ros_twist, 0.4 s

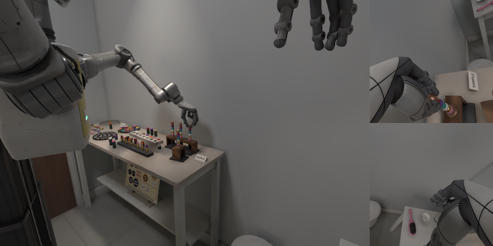R 499 -453 1338, 0 0 -100, 100 0 0, 104, tips 9 -10 133, 25 112 135, 7 113 135, -11 113 131. L 646 302 972, 0 0 -100, -84 54 0, 9, tips 17 -39 134, 26 -63 135, 7 -66 135, -11 -47 60. Base. Camera 169 -697 1298, 39 88 -27, 91 -42 -2

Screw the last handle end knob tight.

right_twist: {linear: {x: 0.000, y: 0.000, z: 0.000}, angular: {x: 0.00, y: 0.00, z: 0.00}}
right_gripper: {position: 0.104}
right_thumb: {thumb_x: 0.000, thumb_y: 0.000, thumb_z: 0.000}
right_index: {index_x: 0.000, index_y: 0.000, index_z: 0.000}
right_middle: {middle_x: 0.000, middle_y: 0.000, middle_z: 0.000}
right_ring: {ring_x: 0.000, ring_y: 0.000, ring_z: 0.000}
left_twist: {linear: {x: 0.000, y: -0.003, z: -0.003}, angular: {x: 0.02, y: 0.01, z: 0.42}}
left_gripper: {position: 0.011}
left_thumb: {thumb_x: 0.002, thumb_y: 0.027, thumb_z: 0.008}
left_index: {index_x: 0.001, index_y: -0.013, index_z: 0.004}
left_middle: {middle_x: 0.000, middle_y: -0.019, middle_z: 0.006}
left_ring: {ring_x: 0.000, ring_y: 0.000, ring_z: 0.000}
cmd_vel: {linear: {x: 0.000, y: 0.000}, angular: {z: 0.000}}
